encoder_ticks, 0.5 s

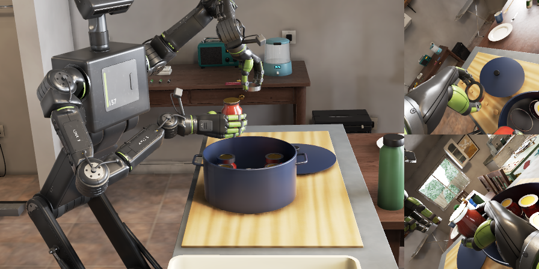R joints 44 21 -68 117 -9 -42 142, 452 137 1039, 15 98 -9, 99 -15 2, 52, tips 15 12 124, 20 78 125, 3 79 125, -13 81 121, -28 83 109. L joints 135 30 -125 99 105 -108 143, 449 245 1114, 0 0 -100, 2 -100 0, 51, tips 15 -14 124, 24 -80 125, 6 -79 125, -10 -43 56, -22 -42 51. Torso joints 410. Base. Camera 1488 -1437 1634, -56 76 -33, 81 58 -5
2551,2285,1280,3377,1942,1568,3663,52,15,12,124,20,78,125,3,79,125,-13,81,121,-28,83,109,3581,2386,630,3174,3247,816,3679,51,15,-14,124,24,-80,125,6,-79,125,-10,-43,56,-22,-42,51,410,0,0,2048

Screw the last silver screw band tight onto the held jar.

2568,2059,1247,3157,1855,1564,3660,37,16,49,115,21,60,122,5,69,123,-13,76,121,-27,80,110,3568,2338,598,3032,3333,758,3772,36,17,-38,120,23,-67,123,6,-68,122,-10,-43,56,-21,-41,51,411,0,0,2048
